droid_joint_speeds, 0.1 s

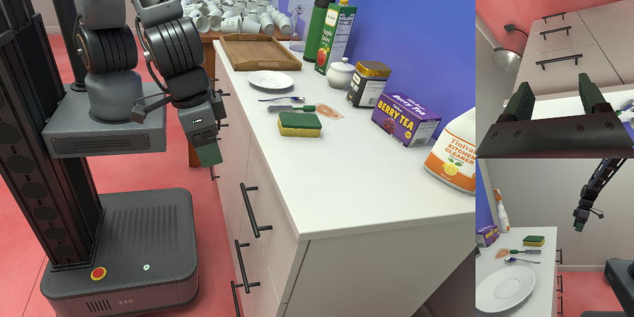R joints 63 9 125 21 41 -79, 270 -315 848, 27 0 -96, 0 100 0, 70. Torso joints 369. Camera 219 -758 1158, 19 78 -60, 98 -19 7

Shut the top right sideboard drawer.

done
